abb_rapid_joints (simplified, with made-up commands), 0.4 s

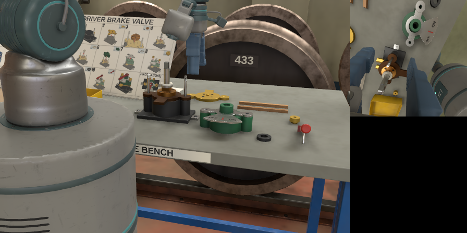R joints 37 24 117 -3 41 -112, 392 -284 1013, -5 0 -100, -97 23 5, 74. Torso joints 247. Camera -670 -273 1251, 94 3 -33, 4 -100 1
MoveAbsJ [37.2,23.9,117.1,-2.7,41.3,-111.7], v10, fine, tool0;
g_MoveTo 74.4;
Set_torso [247.0];

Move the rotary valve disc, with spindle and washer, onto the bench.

MoveAbsJ [27.4,20.6,115.0,-1.9,50.0,-102.8], v300, fine, tool0;
